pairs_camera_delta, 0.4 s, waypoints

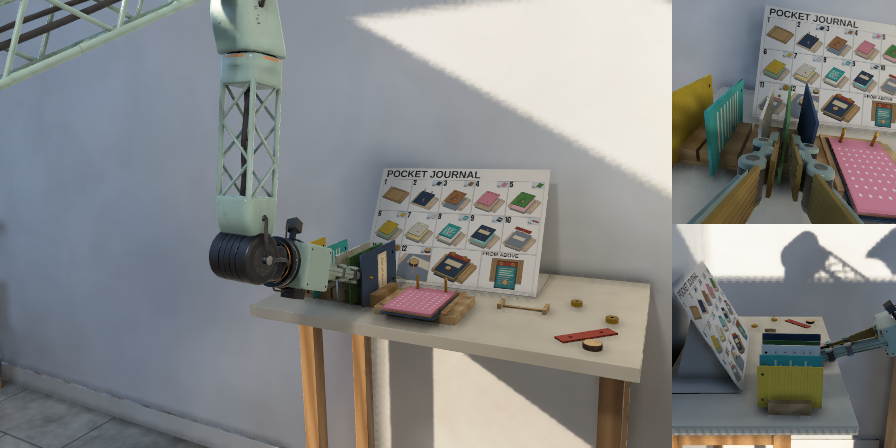R 24 107 1231, 52 16 84, 85 7 -53, 13. Base. Camera 423, -4 -98 -19

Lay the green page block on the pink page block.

position x=+0 y=-1 z=+0 rotation rx=+0.0 ry=+0.0 rz=+0.0 grip=-13 | base forward=+0 left=+0 turn_left=+0.0
